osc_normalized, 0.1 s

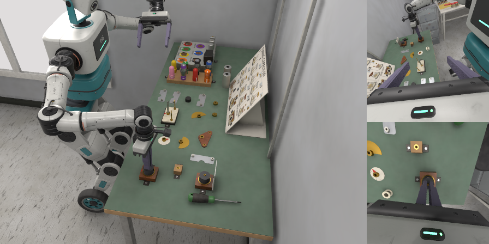R 428 -489 66, -1 0 -100, -21 -98 0, 8. L 372 62 305, -1 -81 -59, -99 9 -11, 128. Base. Camera 631 -1267 1014, -6 74 -67, 100 9 1

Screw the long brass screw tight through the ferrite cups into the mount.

[-0.001, 0.000, 0.000, -0.001, -0.012, -0.344, 1.00, 0.000, 0.000, 0.000, 0.000, 0.000, 0.000, -1.00, 0.000, 0.000, 0.000]
